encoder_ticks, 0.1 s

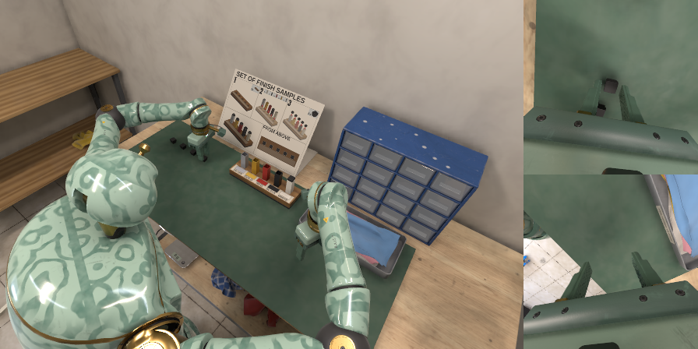R joints 116 35 -90 96 -118 121 110, 505 -162 162, -1 0 -100, 100 0 -1, 66. L joints 97 77 -86 102 -126 110 110, 459 442 43, 1 -1 -100, -86 -51 0, 31. Torso joints 274. Base. Camera 137 -433 884, 40 57 -72, 85 -53 5
3363,2451,1028,3139,709,3426,3302,66,3151,2920,1065,3207,615,3297,3302,31,274,0,0,2048

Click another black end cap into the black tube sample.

3363,2451,1028,3139,709,3426,3302,66,3137,2921,1065,3208,619,3278,3312,31,274,0,0,2048
